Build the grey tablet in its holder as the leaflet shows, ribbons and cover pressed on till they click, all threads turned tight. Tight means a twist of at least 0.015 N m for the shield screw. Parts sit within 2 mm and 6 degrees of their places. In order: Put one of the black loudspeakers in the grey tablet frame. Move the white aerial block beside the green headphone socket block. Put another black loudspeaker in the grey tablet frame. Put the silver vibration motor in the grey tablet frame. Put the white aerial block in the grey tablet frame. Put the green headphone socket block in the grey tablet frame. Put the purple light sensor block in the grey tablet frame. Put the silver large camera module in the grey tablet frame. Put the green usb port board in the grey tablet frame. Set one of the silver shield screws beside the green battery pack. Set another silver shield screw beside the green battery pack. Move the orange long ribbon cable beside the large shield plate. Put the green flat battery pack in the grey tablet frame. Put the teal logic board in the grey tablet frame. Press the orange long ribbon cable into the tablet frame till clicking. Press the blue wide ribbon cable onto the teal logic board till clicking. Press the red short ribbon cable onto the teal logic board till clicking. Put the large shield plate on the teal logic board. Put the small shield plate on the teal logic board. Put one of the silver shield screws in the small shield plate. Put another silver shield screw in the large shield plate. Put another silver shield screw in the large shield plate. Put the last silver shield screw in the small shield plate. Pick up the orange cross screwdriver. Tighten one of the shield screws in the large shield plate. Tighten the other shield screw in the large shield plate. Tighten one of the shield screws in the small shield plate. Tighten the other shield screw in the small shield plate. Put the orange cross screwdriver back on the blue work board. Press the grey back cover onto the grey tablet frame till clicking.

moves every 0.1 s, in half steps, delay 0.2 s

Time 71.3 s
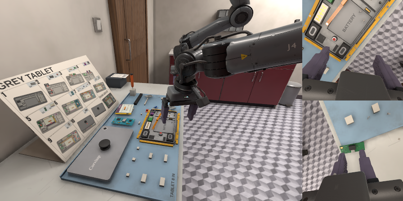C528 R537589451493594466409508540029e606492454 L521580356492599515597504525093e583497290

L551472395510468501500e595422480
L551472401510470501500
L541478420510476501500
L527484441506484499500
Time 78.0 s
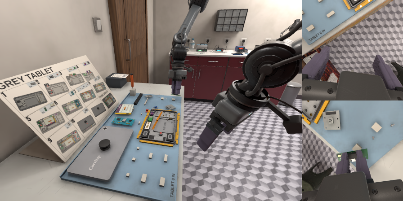C528 R530590430493595470446522581018e568475500 L537571323484596523582500557093e614470279

R466500409506582477500e498566414
R464500407506582479500e499564402
R461500405508582481500e504560391
R465500405509582483500
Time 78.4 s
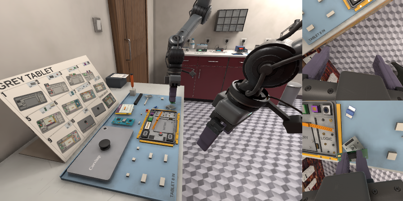C528 R522590409495597478509522597018e568490483 L537571323484596523582500557093e614470279

R466500407507584485500
R466500409507584487500
R466500407509582489500
R464498407509582491500e463512403
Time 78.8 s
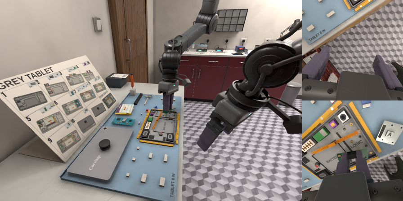C528 R514590388497599486567512573018e569502458 L537571323484596523582500557093e614470279

R464500409509582493500e453504406
R466510415510578495500e449498404
R471520422508568495500
R479520444506550497500
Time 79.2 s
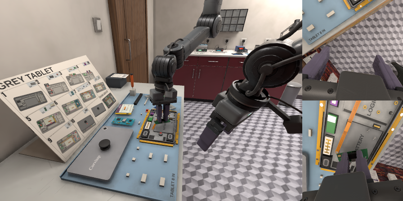C528 R506590368499600495598502519018e563505435 L537571323484596523582500557093e614470279

R487516465504532500500
R495510486502514502500
hold
hold
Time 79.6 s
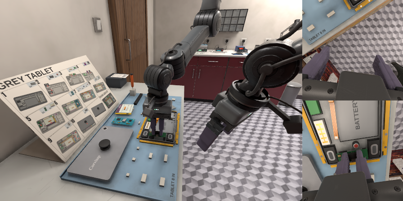C528 R501594355501600500598499479018e555503418 L537571323484596523582500557093e614470279

R498500500500500500500
hold
R500500500
hold
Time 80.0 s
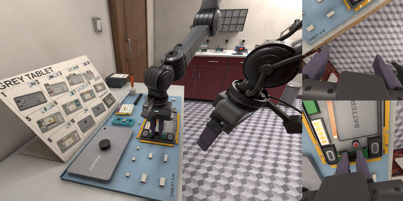C528 R501594354500600500597500477018e554502417 L537571323484596523582500557093e614470279

Re493500507
hold
R498502500e487500509
R502508498
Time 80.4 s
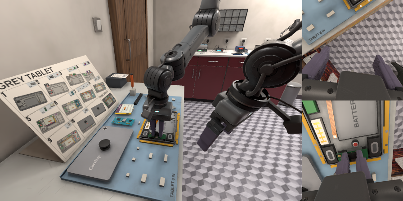C528 R501594354500600500597500477018e554502418 L537571323484596523582500557093e614470279

R500514500502500498500
R500512498
R500510498
hold
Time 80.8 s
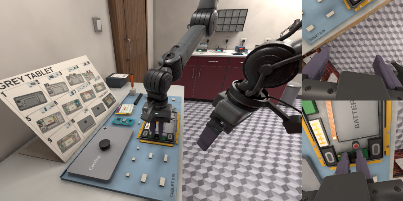C528 R501597354501600501597500477018e551502418 L537571323484596523582500557093e614470279

R500502500
hold
hold
R500500500500500500505
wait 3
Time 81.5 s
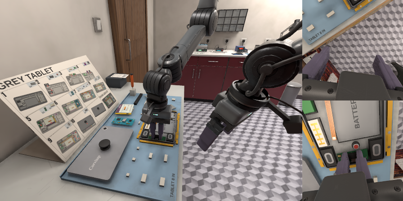C528 R501597354501600501597499477018e551502417 L537571323484596523582500557093e614470279

hold
hold
R500486500
R500470502500500500497
R507472511506498499500e517506513
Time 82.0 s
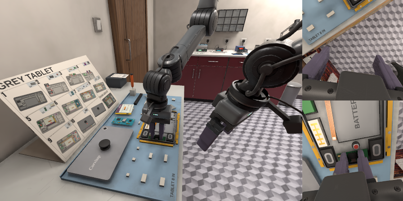C528 R501597354501600501597499477023e551502417 L537571323484596523582500557093e614470279

R513482529514496499500e513504511
R525488558528494498500
R538490587540492494497
R545492604547490492500
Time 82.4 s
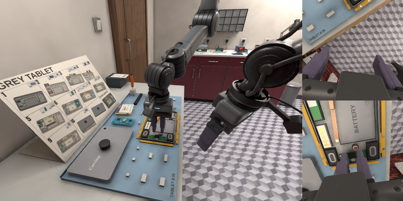C528 R503592359501600508598500479020e554503420 L537571323484596523582500557093e614470279

R545492602547490492497
R536492583539494492500
R525492558530496493500
R513496529516498497500
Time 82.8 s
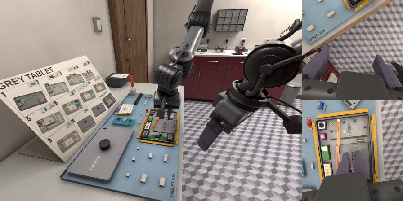C528 R512590380505591541599501487014e550504429 L537571323484596523582500557093e614470279

R503500510
R500500502
R500500500500500500503
R500502498498500500500
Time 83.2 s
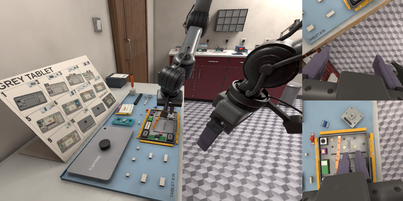C528 R515589386506587550599500488014e549503432 L537571323484596523582500557093e614470279

R500514498484502501500
R500526500470504503500
R502534504468504503503
R500534500470504505497
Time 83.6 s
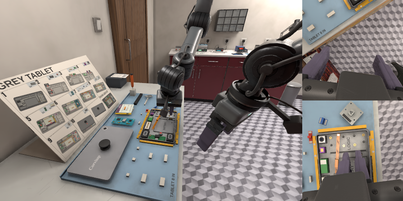C528 R515591385506591542599500487017e551504433 L537571323484596523582500557093e614470279

R498526498480502504500 L500500498
R500514500
R500506498500500500497
hold
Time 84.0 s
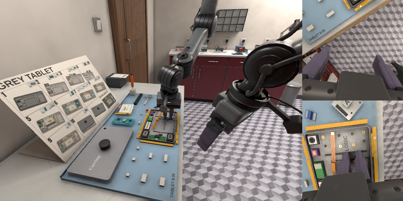C528 R515597386505597525599499485014e560505438 L537571323484596523582500557093e614470279

hold
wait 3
R500500502500500500497
hold
hold
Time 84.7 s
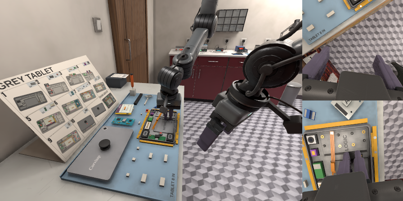C528 R515598386505597526599499485011e560505437 L537571323484596523582500557093e614470279

hold
R500500500500500500497
hold
hold
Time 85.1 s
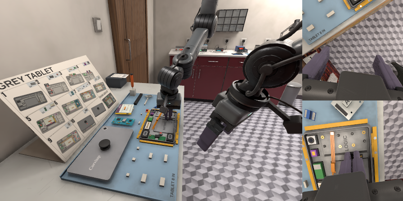C528 R515598386505597526599499485006e560505437 L537571323484596523582500557093e614470279

hold
hold
R500500500500500500506
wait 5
R500486496
R497472494
R488472501500496500500
R475482516500490500500
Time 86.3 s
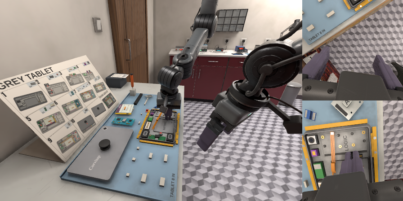C528 R515597386505597526599499485004e560505438 L537571323484596523582500557093e614470279

R451488536498478500500
R430492552498466500500
R417496564500460500500
R415500564500460500500
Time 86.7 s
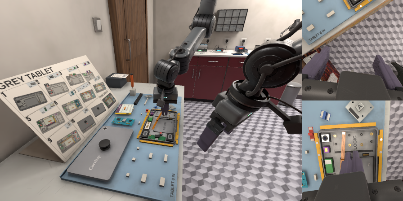C528 R509592389502597525600499494004e558505442 L537571323484596523582500557093e614470279

R419512559500464500500e466492525
R428520553500468500500
R447522541500476500500
R468522525500484500500
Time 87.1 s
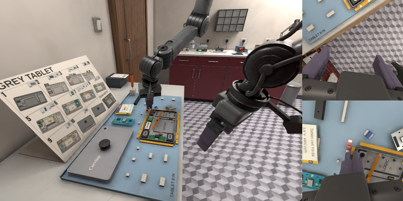C528 R491593403495597525597499523004e552503448 L537571323484596523582500557093e614470279

R485520509500492502500
R494516503
hold
hold
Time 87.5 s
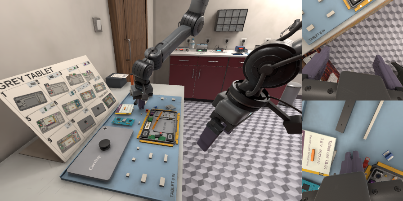C528 R483597409491597524593499536004e547502449 L537571323484596523582500557093e614470279

hold
R502502500
R502502500500500500510
R500500500500500500508
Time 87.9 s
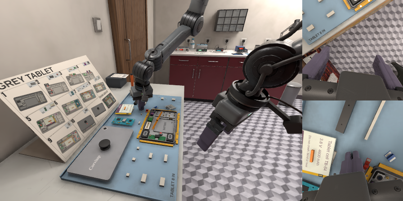C528 R482598409491597524593500536004e547502449 L537571323484596523582500557093e614470279

hold
hold
hold
hold
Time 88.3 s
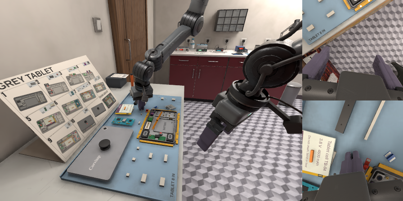C528 R483598409491597524593500536009e547502449 L537571323484596523582500557093e614470279

hold
hold
R502486496
R505472491500498498516
R511472487500492496500
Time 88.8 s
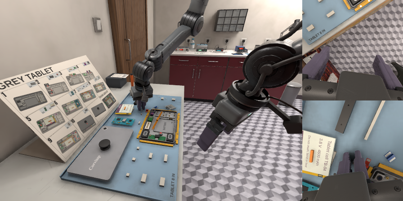C528 R483599409491597524593500536012e547502449 L537571323484596523582500557093e614470279

R520478480497482494500
R545486462493462489500
R567492444491444485500
R580496431488432483500
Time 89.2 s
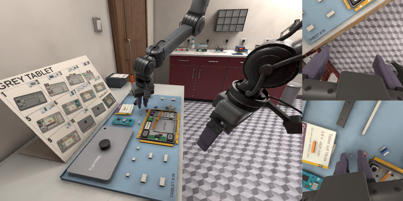C528 R485593406492597523591498542028e550502450 L537571323484596523582500557093e614470279

R584498426486428483500
R584500426487426485500e512502497
R580498429485430487500e504500498
R563496442487444491500
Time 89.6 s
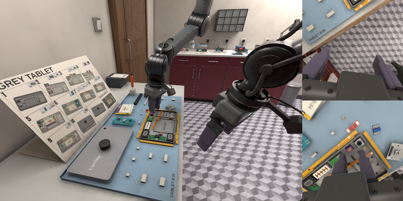C528 R502592392495599511559494580028e556503450 L537571323484596523582500557093e614470279

R547498460491462495500
R524498480496480496500
R505500493498494498500
R498500500
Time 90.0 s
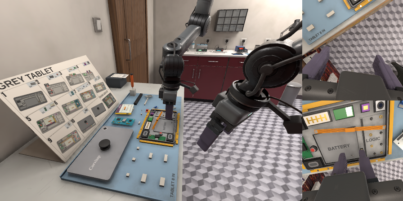C528 R516591379499600501520499598028e556503450 L537571323484596523582500557093e614470279

hold
R500500502500500500497
hold
R500500500
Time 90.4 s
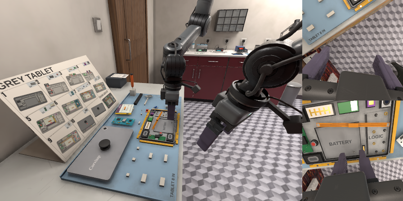C528 R517591378500600500517500599028e557503450 L537571323484596523582500557093e614470279

hold
hold
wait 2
R500500500500500500497
hold
